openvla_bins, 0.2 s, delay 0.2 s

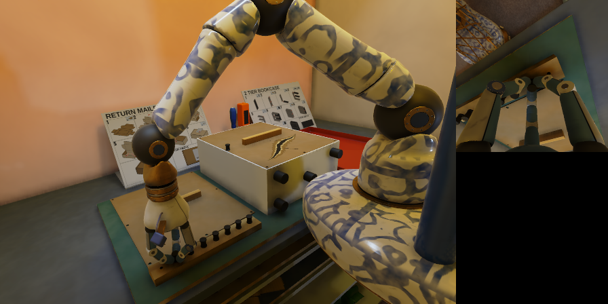R -113 220 540, 8 93 36, -90 -9 42, 7, tips 0 -11 145, 10 5 145, -11 6 145. Base. Camera 434, -7 -93 -35

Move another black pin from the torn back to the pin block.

128 127 128 128 128 128 20 128 126 128 130 129 128 127 128 128 128 128 128
